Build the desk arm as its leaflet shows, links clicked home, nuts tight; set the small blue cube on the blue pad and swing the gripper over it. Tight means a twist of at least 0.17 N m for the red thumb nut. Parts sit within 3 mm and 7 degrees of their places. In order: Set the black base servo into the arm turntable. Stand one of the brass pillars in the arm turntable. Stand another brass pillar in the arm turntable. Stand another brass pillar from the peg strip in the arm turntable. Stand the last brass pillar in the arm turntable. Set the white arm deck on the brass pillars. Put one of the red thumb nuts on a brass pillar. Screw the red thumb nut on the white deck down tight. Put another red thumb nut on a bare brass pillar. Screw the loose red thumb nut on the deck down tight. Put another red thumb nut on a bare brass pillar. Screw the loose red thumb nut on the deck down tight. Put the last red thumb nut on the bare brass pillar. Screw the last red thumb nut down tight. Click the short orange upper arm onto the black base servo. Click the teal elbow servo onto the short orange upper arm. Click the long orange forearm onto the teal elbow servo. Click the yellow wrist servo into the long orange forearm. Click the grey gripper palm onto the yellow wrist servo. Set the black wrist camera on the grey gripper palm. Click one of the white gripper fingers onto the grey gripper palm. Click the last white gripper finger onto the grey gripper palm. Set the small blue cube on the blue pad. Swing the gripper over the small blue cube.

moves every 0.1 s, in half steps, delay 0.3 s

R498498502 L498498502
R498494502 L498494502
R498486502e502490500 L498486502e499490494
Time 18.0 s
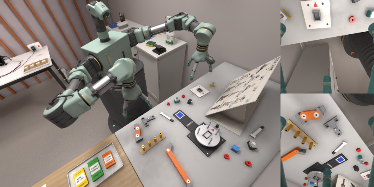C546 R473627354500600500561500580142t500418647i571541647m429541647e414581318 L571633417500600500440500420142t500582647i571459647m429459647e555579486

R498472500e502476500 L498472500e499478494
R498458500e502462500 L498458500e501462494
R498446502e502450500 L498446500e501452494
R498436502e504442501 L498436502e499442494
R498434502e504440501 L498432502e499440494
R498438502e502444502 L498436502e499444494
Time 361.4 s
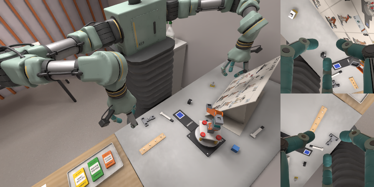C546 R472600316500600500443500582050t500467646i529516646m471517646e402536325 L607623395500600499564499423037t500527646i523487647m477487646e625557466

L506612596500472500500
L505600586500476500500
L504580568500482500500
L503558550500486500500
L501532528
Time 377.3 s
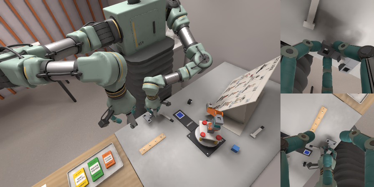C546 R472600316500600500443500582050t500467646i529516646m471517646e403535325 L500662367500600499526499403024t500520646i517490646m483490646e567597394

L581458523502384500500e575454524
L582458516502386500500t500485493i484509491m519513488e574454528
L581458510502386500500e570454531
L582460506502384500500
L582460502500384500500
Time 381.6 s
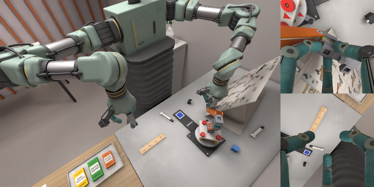C546 R472600316500600500443500582050t500467646i529516646m471517646e402535325 L573640356501600501431500573022t500520645i516491645m483491646e607560413

Lt500471482i467519473m537521470
L503522506
L503506508i470518475
L504490510
L504484510
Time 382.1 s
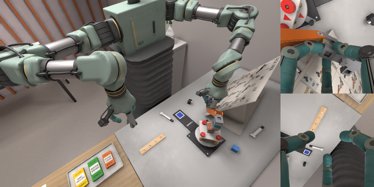C546 R472600316500600500443500582050t500467646i529516646m471517646e403535325 L572641356502600501431501573018t500518644i512492642m485489645e607561413

L501482508
L501484508
L501484508
hold
hold
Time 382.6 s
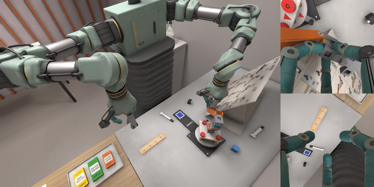C546 R472600315500600500443500582050t500467646i529516646m471517646e402535325 L573640356501600502431500573019t500518644i513492643m486488645e607560413

hold
Lt500485492i483510489m520514487
Lt500501500i499500500m501500500
Lt500501500i501500500m499499500
L501488506t500502500i501499500m498499500
Lt500503500i501499499m497500499
hold
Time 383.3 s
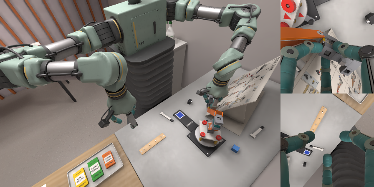C546 R472600316500600500443500582050t500467646i529516646m471517646e402535325 L573639356501600501431500573024t500520645i516490645m485486646e607559413

Lm498500499
Lt500499500i499501499m499500500
L500486502
L501464504i499501499
L497450509500508500500t500505501i505498501m495498501
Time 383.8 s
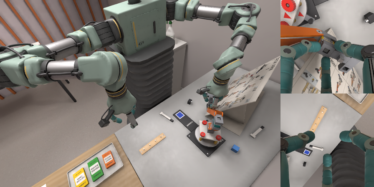C546 R472600316500600500443500582050t500467646i529516646m471517646e402535325 L573639357501600501431500573028t500523645i517489644m482486645e607559413

L494448515500524502500t500506501i507497502m494499501
L487462529500546502500t500506501i507497503m494499501
L483476542500570502500t500504501i505498502
L479488556500590502500i503498501m498500500
L476490563500604502500e520522531
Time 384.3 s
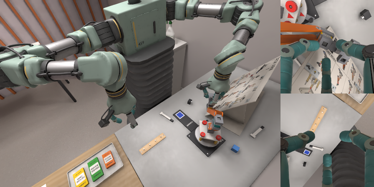C546 R472600316500600500443500582050t500467646i529516646m471517646e402535325 L572630358501600501441500580038t500527646i523487645m476485646e609553415

L475492565500610502500m499500500e520528533
L473496568500612502500e515534530
L473510568500612502500
L473526566500612500500
L474556563500606500500
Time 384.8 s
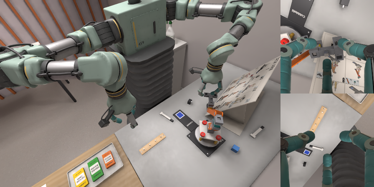C546 R472600316500600500443500582050t500467646i529516646m471517646e402535325 L566629371501600501511499599043t500529647i525485646m474485647e613557422

L477586557500598500500
L481610552500584502500
L483616543500572502500
L486602537498558500500
L489580528498546500500
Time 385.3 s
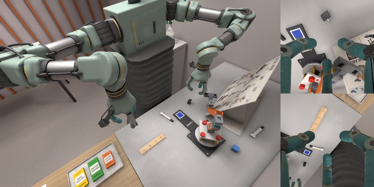C546 R472600316500600500443500582050t500467646i529516646m471517646e402535325 L561642383500600500577500563043t500529647i526485646m474485647e614572428

L493552519498530500500
L496526511
hold
hold
hold
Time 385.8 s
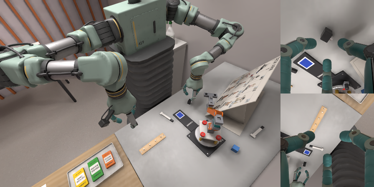C546 R472600316500600500443500582050t500467646i529516646m471517646e402535325 L559659388500600500594500535043t500529647i526485646m474485647e611586433

L501516504500502500500
L503534504
L503550504
L502554502500500498500e483542509
L500550502e483542509
L500544502t500496500i497502500m504502500
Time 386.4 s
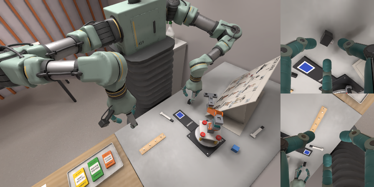C546 R472600316500600500443500582050t500467646i529516646m471517646e402535325 L559664389500600500594500534043t500529647i526485646m474485647e610589434

L500526502t500495500i496502500m504503500
L500512502t500495500i496502500m504503500
Lt500495500i496502500m504503500
Lt500495500i496502500m504502500
Lt500495500i496503500m505502500
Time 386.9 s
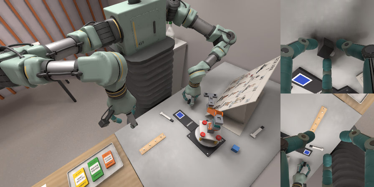C546 R472600316500600500443500582050t500467646i529516646m471517646e402535325 L559672388500600500594500534035t500525647i522487646m478487647e608595436

Lt500495500i496503500m505502500
Lt500495500i496503500m505503500
Lt500497498i497502498m504503498
Lt500494496i491505495m509505495
Lt500490495i486508492m513507492
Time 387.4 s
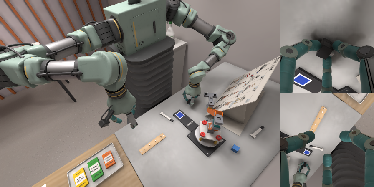C546 R472600316500600500443500582050t500467646i529516646m471517646e402535325 L559672388500600500594500534025t500519647i519489647m482489647e608596436

Lt500494497i490506495m508503496
hold
hold
L500476502
L498454500500498500500
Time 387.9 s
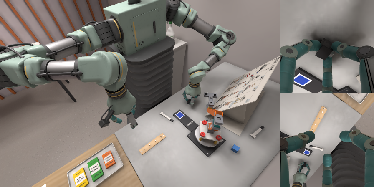C546 R472600316500600500443500582050t500467646i529516646m471517646e402535325 L559673388500600500594500534022t500518646i518489646m484492646e608596436

L493430485500480500500
L484420468498458500500
L476416445498430502500
L474418433498410502500
L480422432498398502500t500493497i489507494m509502496
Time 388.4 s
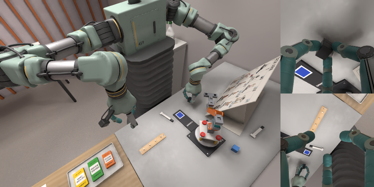C546 R472600316500600500443500582050t500467646i529516646m471517646e402535325 L558663386500600500590500544022t500518646i518489646m484492646e609590432

L491422439498394502500t500492497i487508494m511503496
L507422448498394502500t500491497i486508493m512504495
L520422454499392504500
L532422462499392504500t500492496
L542422471499392504500e514432500
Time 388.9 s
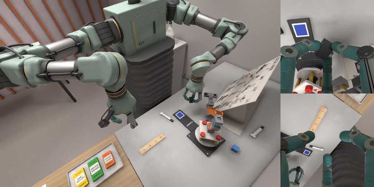C546 R472600316500600500443500582050t500467646i529516646m471517646e402535325 L555646372500600498538502592021t500517646i518490646m485491646e608576419

L557422480499394504500e521430515
L569426488499396504500e525438528
L577442497499402504500
L571466502501414504500
L549500504500442502500
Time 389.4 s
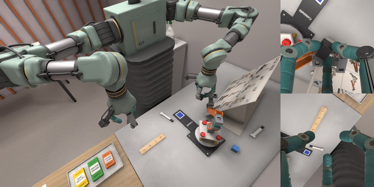C546 R472600316500600500443500582050t500467646i529516646m471517646e402536325 L565630365499600497460502592021t500517645i518489646m485491646e612560420

L525522504t500494498i488508494m510502496
L507526503t500495498i490506495m508501497
hold
Li489506495m507501497
hold
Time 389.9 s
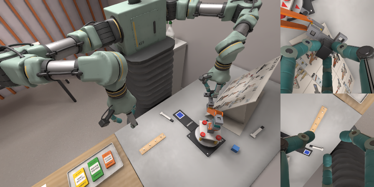C546 R472600316500600500443500582050t500467646i529516646m471517646e402536325 L575629365498600497427501568022t500518646i519490646m485491646e615558425

hold
L499500504497498494500
L501502504494498491500
L501502504492498487500t501495498i488506494
L500502502492498487500
L500504502494498491500
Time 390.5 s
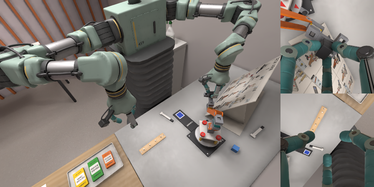C546 R472600316500600500443500582050t500467646i529516646m471517646e402535325 L575630365500600496427503568022t500518646i519490646m484490646e614558425

L500506502
L501510504
L501514504
L501516504
L500516502t501494498i487507494m509503497
